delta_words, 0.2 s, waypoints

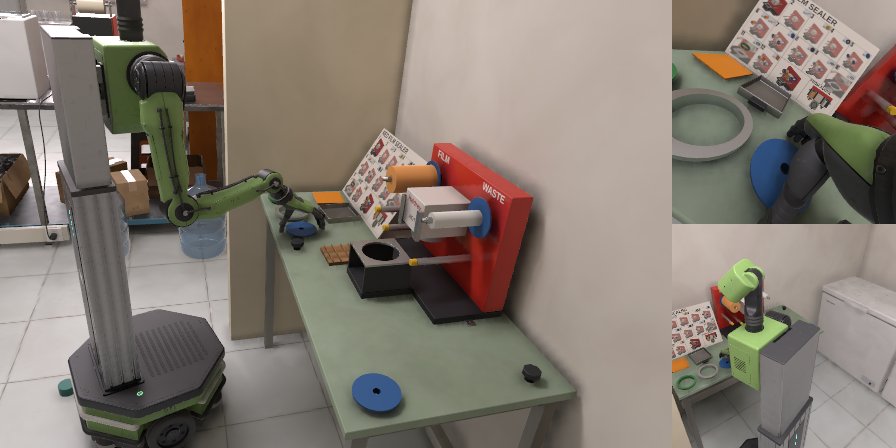R -59 758 1481, 5 100 7, 94 -7 35, 96, tips 15 -20 119, 21 114 120, 4 114 121, -12 115 117. Base. Camera 775, 3 44 90, 100 -8 0

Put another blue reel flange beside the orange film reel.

R down 3 tipaway 0t499500500i500499500m500500501r500500500 B500500500
